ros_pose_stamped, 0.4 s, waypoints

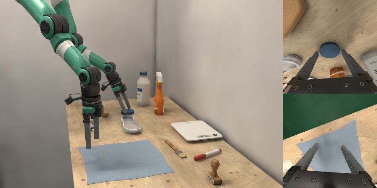R 367 -382 82, 0 0 -100, 0 100 0, 80. L 365 198 25, 39 -1 -92, 1 100 0, 80. Base. Camera 735 -1415 545, -17 95 -25, 98 18 0
right_pose: {position: {x: 0.3671, y: -0.3818, z: 0.0822}, orientation: {x: 0.000, y: 1.000, z: 0.000, w: 0.001}}
right_gripper: {position: 0.0800}
left_pose: {position: {x: 0.3645, y: 0.1982, z: 0.0247}, orientation: {x: 0.004, y: 0.980, z: -0.003, w: 0.199}}
left_gripper: {position: 0.0800}
base: {forward: 0.0000, left: 0.0000, turn_left: 0.000}

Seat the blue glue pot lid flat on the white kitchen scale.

right_pose: {position: {x: 0.3665, y: -0.3818, z: 0.0822}, orientation: {x: 0.000, y: 1.000, z: 0.000, w: 0.000}}
left_pose: {position: {x: 0.3652, y: 0.1977, z: 0.0191}, orientation: {x: 0.004, y: 0.980, z: -0.003, w: 0.197}}
left_gripper: {position: 0.0650}
base: {forward: -0.0002, left: -0.0002, turn_left: 0.000}
